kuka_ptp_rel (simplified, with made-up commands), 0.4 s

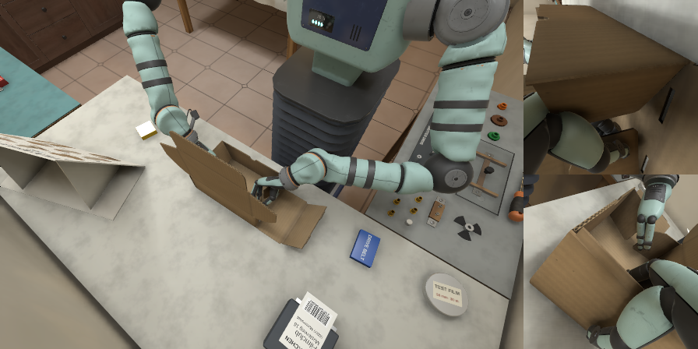R joints 84 50 -120 88 -24 27 75, 438 -156 27, 0 1 -100, 1 100 1, 31, tips 13 21 104, 18 64 105, 4 65 106. L joints 35 36 -64 104 19 -45 -1, 452 38 25, 69 7 -72, -10 99 0, 0, tips 12 -30 104, 17 -40 105, 4 -38 103. Torso joints 304. Base. Camera 660 216 684, -39 -31 -87, -59 80 -2

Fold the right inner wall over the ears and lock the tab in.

R: PTP_REL {A1 -0.02, A2 0.10, A3 0.03, A4 -0.11, A5 -0.03, A6 0.21, A7 -0.15}
R: GRIP(12.5)
R: SET_thumb({thumb_x 0.2, thumb_y 5.9, thumb_z -1.0})
R: SET_index({index_x -0.3, index_y -3.4, index_z -0.3})
R: SET_middle({middle_x 0.2, middle_y -2.9, middle_z -0.4})
